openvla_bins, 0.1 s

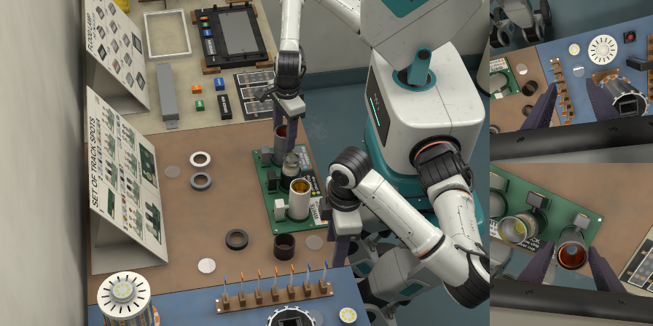R 109 -73 1855, 0 68 74, -43 -67 61, 64. L 191 182 1400, 0 67 74, 9 74 -67, 55. Base. Camera 1422, 0 -68 -74

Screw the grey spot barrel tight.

127 128 128 128 101 98 127 128 128 128 128 128 128 109 128 128 128
